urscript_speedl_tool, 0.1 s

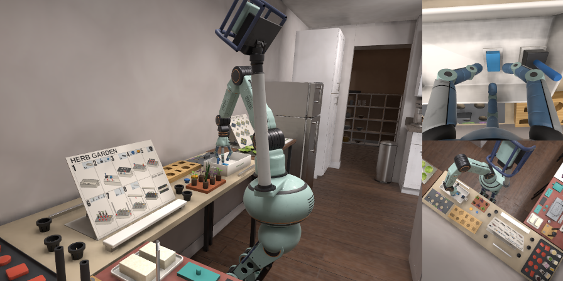R 90 451 1670, 4 100 -2, -91 3 -42, 42, tips 0 -30 146, 25 14 147, -25 15 147. Base. Camera 517, 1 19 98, 100 -3 0

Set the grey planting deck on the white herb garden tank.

speedl(in_tool([-0.186, 0.012, -0.147, -0.07, 0.01, 0.87]), a=5)
rq_move(192)
set_thumb([0.000, 0.010, -0.005])
set_index([-0.018, -0.010, -0.010])
set_middle([0.019, -0.008, -0.011])
set_base([0.000, 0.000, 0.00])
